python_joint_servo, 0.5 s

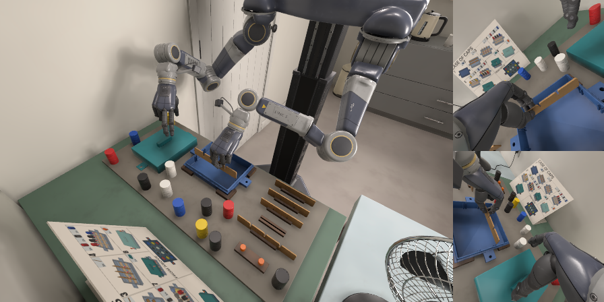R joints 56 44 -46 98 55 -93 -25, 497 -277 171, 0 -1 -100, 82 58 0, 96, tips 15 -12 123, 23 106 124, 6 106 125, -10 40 66, -21 39 59. L joints 3 49 -73 90 10 -89 70, 487 -62 93, 5 0 -100, -100 2 -5, 0, tips 16 -41 124, 24 -54 125, 7 -53 125, -10 -43 57, -21 -40 53. Torso joints 598. Base. Camera 888 269 656, -57 -43 -70, -62 79 2
right.servo_j([0.986, 0.767, -0.803, 1.717, 0.968, -1.616, -0.432])
right.gripper.move(0.096)
right.move_thumb(0.015, -0.012, 0.123)
right.move_index(0.023, 0.106, 0.124)
right.move_middle(0.006, 0.106, 0.125)
right.move_ring(-0.010, 0.040, 0.066)
right.move_little(-0.021, 0.039, 0.059)
left.servo_j([0.054, 0.857, -1.272, 1.563, 0.169, -1.561, 1.217])
left.gripper.move(0.000)
left.move_thumb(0.016, -0.041, 0.124)
left.move_index(0.024, -0.054, 0.125)
left.move_middle(0.007, -0.053, 0.125)
left.move_ring(-0.010, -0.043, 0.057)
left.move_little(-0.021, -0.040, 0.053)
torso.move(0.598)
base.move(0.000, 0.000, 0.000)

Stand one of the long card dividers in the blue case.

right.servo_j([0.985, 0.768, -0.803, 1.716, 0.967, -1.615, -0.431])
right.move_ring(-0.010, 0.040, 0.067)
left.servo_j([0.068, 0.799, -1.308, 1.518, 0.112, -1.486, 1.236])
left.move_thumb(0.018, -0.060, 0.116)
left.move_index(0.022, -0.045, 0.122)
left.move_middle(0.006, -0.045, 0.120)
left.move_ring(-0.010, -0.043, 0.056)
left.move_little(-0.020, -0.039, 0.053)
